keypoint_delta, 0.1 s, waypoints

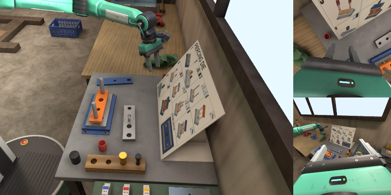R -311 259 239, 83 15 53, 55 -11 -83, 110. L 64 555 798, 23 95 -21, -65 -1 -76, 46. Camera 671, 4 69 72, 100 -5 0

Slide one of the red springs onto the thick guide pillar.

R500500499500500501500500501 L547536543515499501504498510
